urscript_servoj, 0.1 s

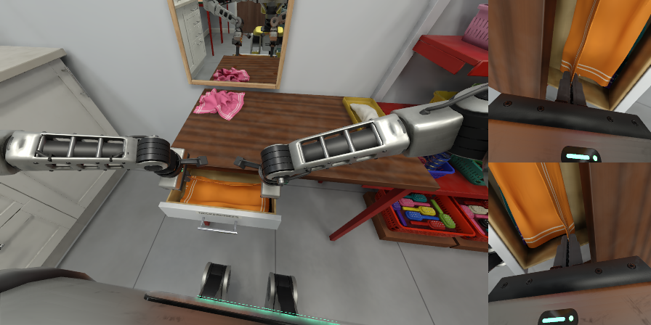R joints 89 16 -115 110 -123 69 13, 406 -23 719, 35 1 -94, 93 3 35, 2. L joints 75 62 -104 124 46 -67 -14, 399 245 712, 35 5 -94, -94 -3 -35, 2. Torso joints 295. Base. Head 8 50. Camera 116 11 1164, 64 9 -77, 14 -99 0
servoj([1.5496, 0.2858, -2.0158, 1.9171, -2.1424, 1.2059, 0.2237]) # right
rq_move(251) # right
servoj([1.3079, 1.0865, -1.8141, 2.1650, 0.8115, -1.1755, -0.2496]) # left
rq_move(251) # left
set_torso([0.295])
set_base([0.000, 0.000, 0.0000])
set_head([0.1402, 0.8735])

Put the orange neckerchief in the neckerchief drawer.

servoj([1.5311, 0.2812, -2.0321, 1.9480, -2.1921, 1.2209, 0.2750]) # right
rq_move(255) # right
servoj([1.2818, 1.0986, -1.8244, 2.1929, 0.7549, -1.1732, -0.2138]) # left
rq_move(253) # left
set_head([0.1392, 0.8734])
